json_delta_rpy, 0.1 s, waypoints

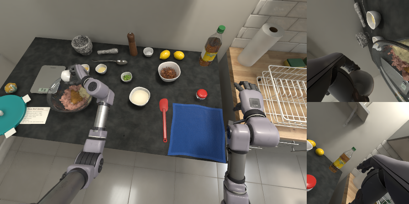R 530 -339 215, 53 -15 -84, 85 5 53, 96, tips 15 -12 123, 26 105 124, 5 106 125, -16 106 122, -40 102 103. L 561 484 189, -10 97 -21, -99 -10 1, 65, tips 15 -10 124, 25 -93 128, 5 -87 125, -12 -43 55, -28 -40 51. Base. Head 7 66. Camera 219 7 758, 40 5 -91, 12 -99 0

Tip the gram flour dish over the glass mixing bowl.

{"right": {"position": {"x": 0.2, "y": -0.3, "z": -0.3}, "rotation": {"roll": -0.6, "pitch": 0.1, "yaw": 0.0}, "thumb": {"thumb_x": -0.1, "thumb_y": 0.0, "thumb_z": 0.0}, "ring": {"ring_x": 0.0, "ring_y": -0.1, "ring_z": 0.0}}, "left": {"position": {"x": -1.8, "y": 13.3, "z": 1.6}, "rotation": {"roll": -19.4, "pitch": -2.2, "yaw": 0.6}, "grip": 0.52, "thumb": {"thumb_x": 0.7, "thumb_y": -16.1, "thumb_z": -1.3}, "index": {"index_x": 0.2, "index_y": 0.7, "index_z": -0.4}, "middle": {"middle_x": 0.0, "middle_y": 10.4, "middle_z": -1.8}, "ring": {"ring_x": 0.1, "ring_y": 0.0, "ring_z": -0.1}, "little": {"little_x": 0.4, "little_y": 0.8, "little_z": -0.1}}, "base": {"forward": -0.5, "left": -0.6, "turn_left": 0.0}, "head": {"pan": -0.8, "tilt": -0.1}}
